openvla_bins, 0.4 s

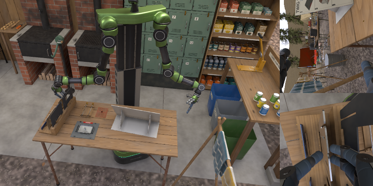R -736 37 2114, 13 66 74, 97 6 -22, 12, tips 0 -15 145, 12 15 147, -12 13 147. L 446 135 2074, -61 66 -45, 10 63 77, 126, tips 0 75 145, 12 -74 147, -12 -74 147. Base. Camera 1565, 4 -77 -64

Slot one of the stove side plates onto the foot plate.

128 131 132 128 128 128 0 128 132 128 128 124 128 128 123 127 128 128 128 128 128 128 255 128 128 128 128 128 128 128 128 128 128 128 128
